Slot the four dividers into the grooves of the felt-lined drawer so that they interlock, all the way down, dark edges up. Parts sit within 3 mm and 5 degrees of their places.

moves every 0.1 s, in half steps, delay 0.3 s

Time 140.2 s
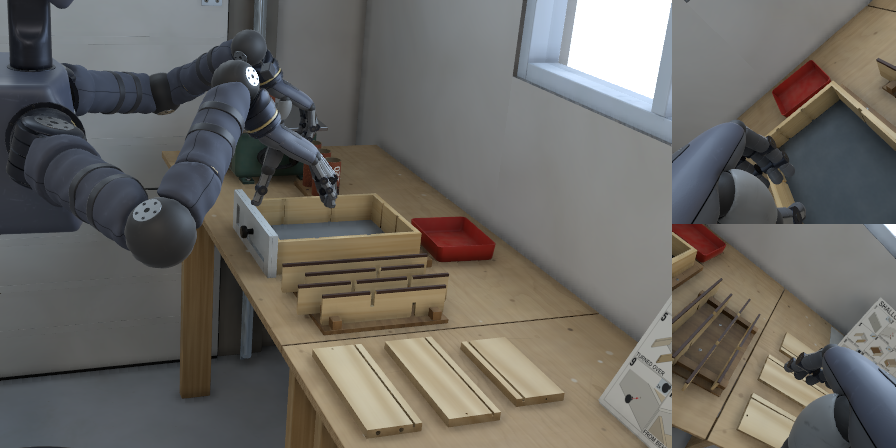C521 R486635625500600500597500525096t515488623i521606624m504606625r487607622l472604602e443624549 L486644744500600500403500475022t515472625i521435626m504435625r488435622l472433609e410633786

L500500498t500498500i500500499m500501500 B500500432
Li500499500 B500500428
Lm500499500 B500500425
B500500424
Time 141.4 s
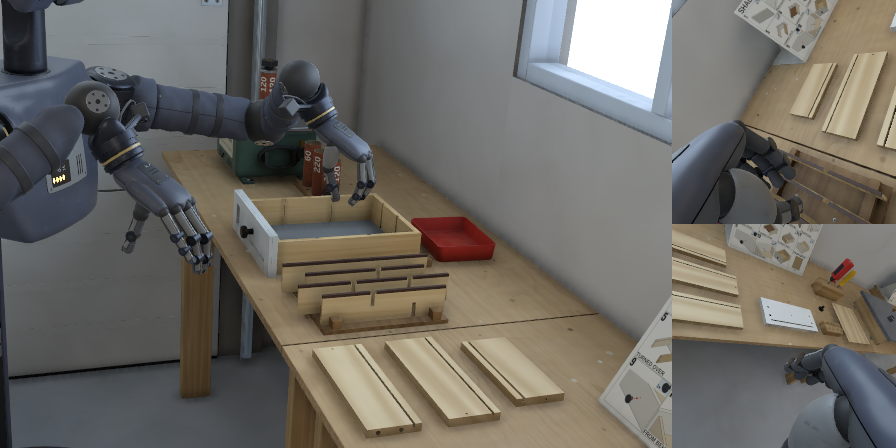C521 R442635558500600500594500466096t515488623i521606624m504606625r487607622l472604602e364624521 L510643656500600501406500534017t515469624i521437625m504437625r488437622l472434609e471633735

R503500504 L501500506
R503500504
hold
hold
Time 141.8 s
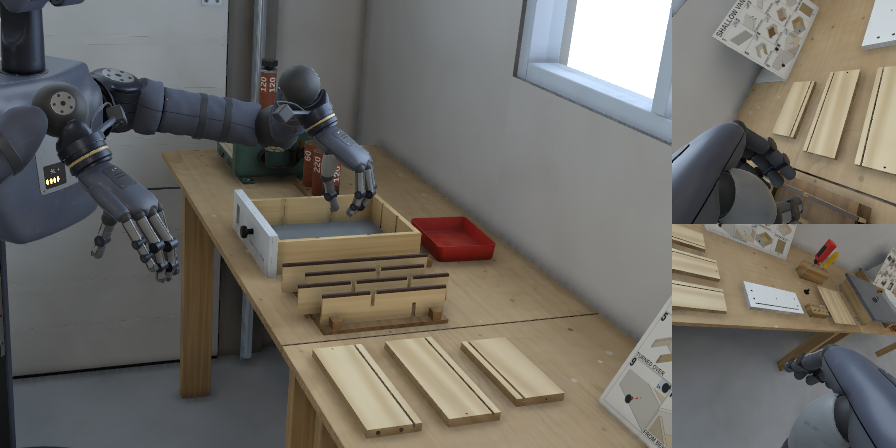C521 R436635554500600500592500461096t515488623i521606624m504606625r487607622l472604602e356624521 L509643648501600501408500539017t515469624i521437625m504437625r488437622l472434609e475633729

hold
L505510507500508500500
L515524518500520500500
L533550537500544500500
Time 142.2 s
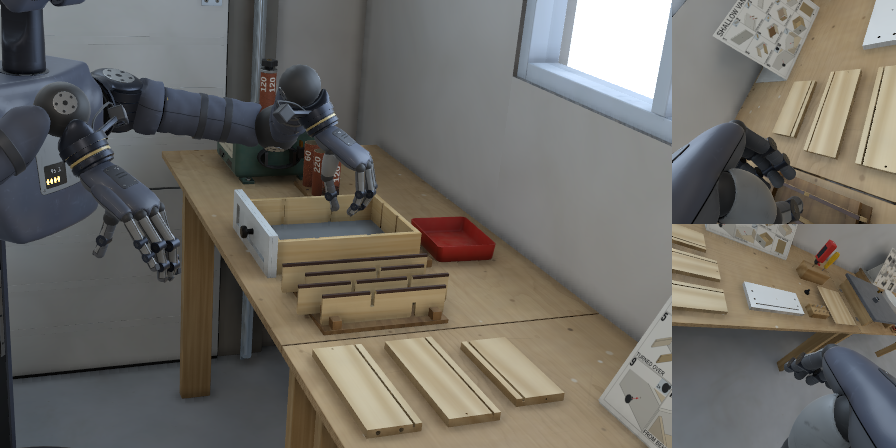C521 R437635554500600500592500461096t515488623i521606624m504606625r487607622l472604602e357624521 L509643649500600500408500539017t515469624i521437625m504437625r488437622l472434609e474633729

L548572553498564500500
L555584562498572500500
L557586561498572500500
L550590552498562500500
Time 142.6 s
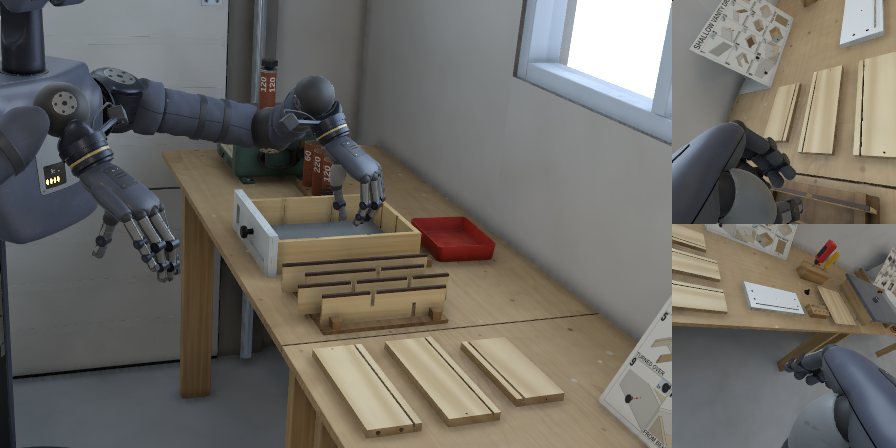C521 R437635554500600500592500461096t515488623i521606624m504606625r487607622l472604602e357624521 L516654656500600501424499565017t515469624i521437625m504437625r488437622l472434609e470637740

L537594540500550498500
L520578523500530498500
L508552509500512498500
L500524502
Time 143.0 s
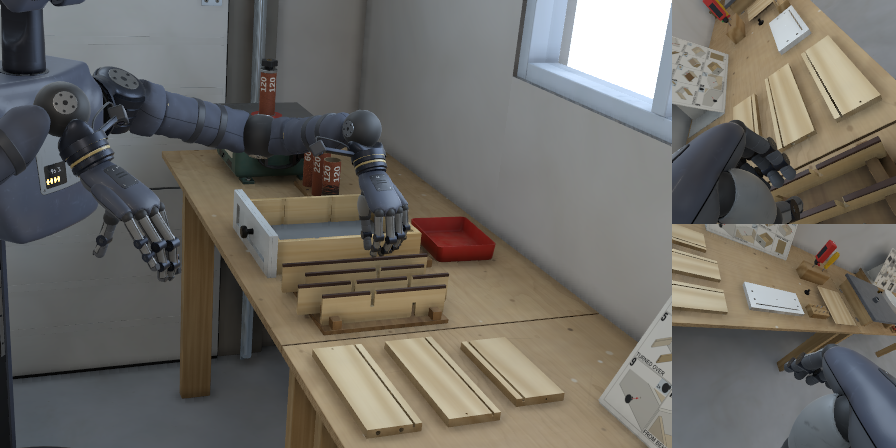C521 R437635555500600500592500461096t515488623i521606624m504606625r487607622l472604602e357624521 L526674667499600500462500592017t515469624i521437625m504437625r488437622l472434609e465644745

hold
L500500500
hold
Lt500498500i500502500m500502500r500503500l500503500
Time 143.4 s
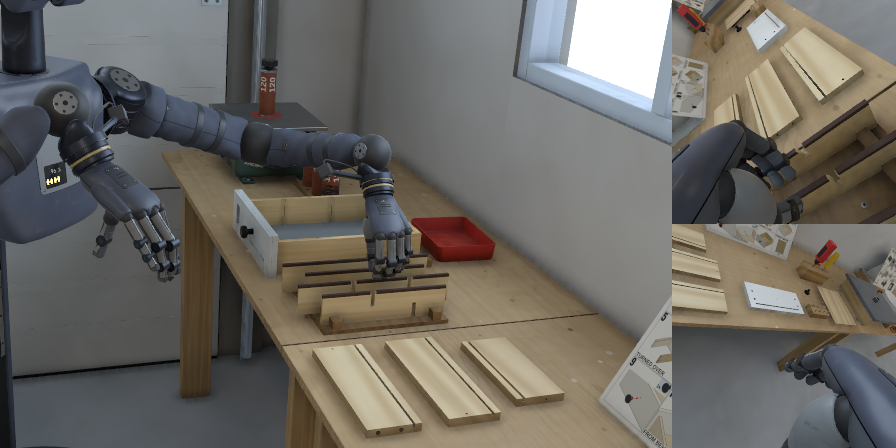C521 R437635555500600500592500461096t515488623i521606624m504606625r487607622l472604602e357624521 L527681668500600500467500594017t515469624i521437625m504437625r488437622l472434609e464646744

L500508500t500495500i500504500m500505500r500505500l500505500
L500518498i500504500r500505500l500505500
L500528498t500495500i500505500m500505500r500506500l500505500
L500534500t500496500i500505500m500505500r500506500l500505500
L500530502t500496500i500505500m500505500r500506500l500505500
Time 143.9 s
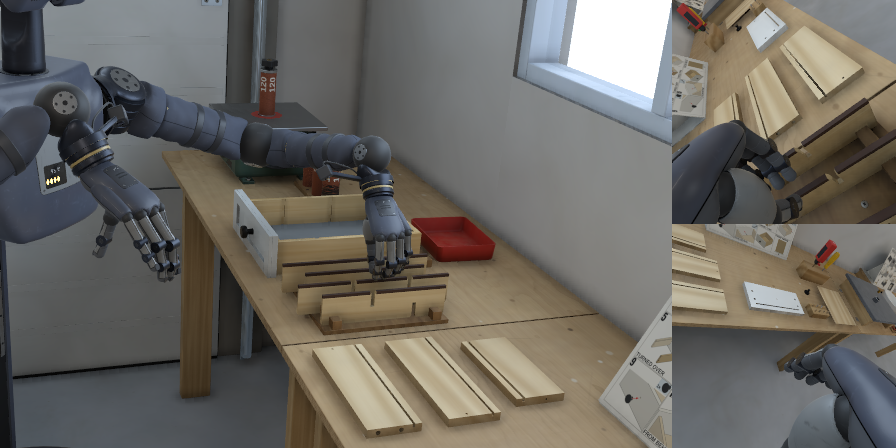C521 R437635555500600500592500461096t515488623i521606624m504606625r487607622l472604602e357624521 L527683668500600500467500594009t515465624i521441625m504441625r488441622l472439609e464647744

L498524500t500501500i500505500m500505500r500501499l500505500
L498516500t500496499i500501500m500500499r500502499l500505500
Lt501490497i500502499m500500499
Lt501489497r500501500
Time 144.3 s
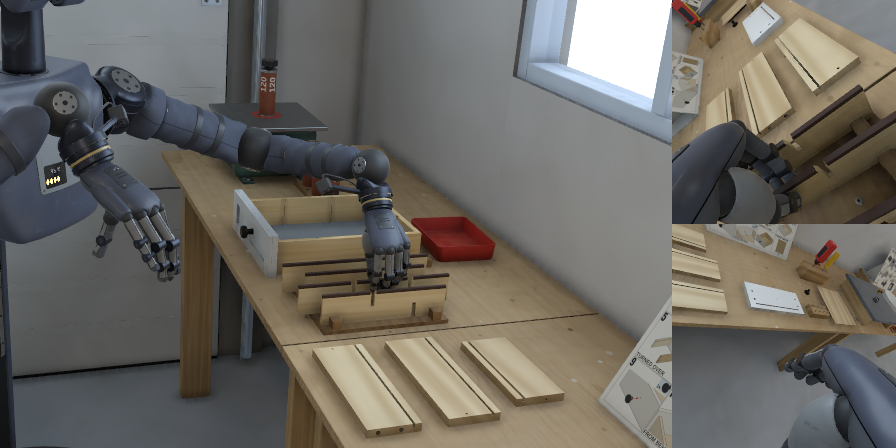C521 R437635555500600500592500461096t515488623i521606624m504606625r487607622l472604602e357624521 L527688668500600500467500594003t515464625i521445626m504446626r487446622l472444609e463649744

hold
Lt501491497r500502499l501501499
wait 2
L502492500
L500482500
L500456498
